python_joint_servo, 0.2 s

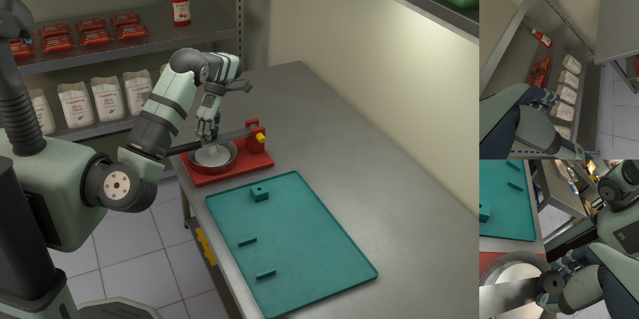R joints 133 10 -3 74 -45 -96 -133, 462 -245 130, 1 0 -100, -99 14 -1, 35, tips 13 13 105, 18 61 106, 3 61 106, -10 62 103. L joints 168 -14 -59 106 -61 -33 1, 429 342 320, 0 0 -100, -100 0 0, 81, tips 13 10 103, 18 -89 104, 3 -89 105, -11 -90 102. Torso joints 597. Base. Camera -524 -677 915, 73 26 -64, 33 -95 -1
right.servo_j([2.318, 0.170, -0.056, 1.299, -0.791, -1.677, -2.330])
right.gripper.move(0.035)
right.move_thumb(0.013, 0.013, 0.105)
right.move_index(0.018, 0.061, 0.106)
right.move_middle(0.003, 0.061, 0.106)
right.move_ring(-0.010, 0.062, 0.103)
left.servo_j([2.929, -0.249, -1.031, 1.845, -1.058, -0.571, 0.015])
left.gripper.move(0.081)
left.move_thumb(0.013, 0.010, 0.103)
left.move_index(0.018, -0.089, 0.104)
left.move_middle(0.003, -0.089, 0.105)
left.move_ring(-0.011, -0.090, 0.102)
torso.move(0.597)
base.move(0.000, 0.000, 0.000)

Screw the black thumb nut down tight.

right.servo_j([2.317, 0.185, -0.048, 1.300, -0.775, -1.668, -2.314])
right.gripper.move(0.020)
right.move_thumb(0.013, 0.014, 0.104)
right.move_index(0.018, 0.057, 0.106)
right.move_middle(0.003, 0.059, 0.106)
right.move_ring(-0.010, 0.056, 0.103)
